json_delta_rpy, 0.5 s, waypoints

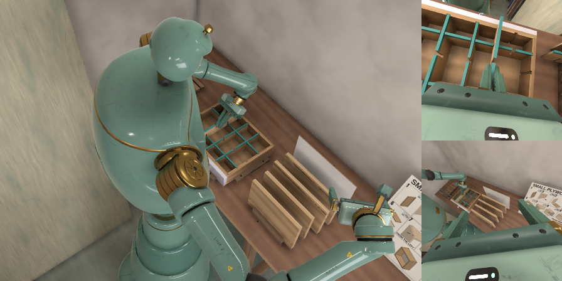R 458 -334 570, 28 79 -55, 94 -34 -1, 110. L 265 338 77, -57 -30 -76, -46 89 0, 5. Base. Camera -49 -840 1566, 14 59 -80, 98 -18 4

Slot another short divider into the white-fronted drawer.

{"right": {"position": {"x": -0.2, "y": 0.1, "z": 0.0}, "rotation": {"roll": 0.0, "pitch": -0.1, "yaw": 0.0}}, "left": {"position": {"x": 0.2, "y": 0.0, "z": -12.9}, "rotation": {"roll": 0.0, "pitch": -0.1, "yaw": 0.0}, "grip": 0.00}, "base": {"forward": -0.1, "left": 0.0, "turn_left": 0.0}}
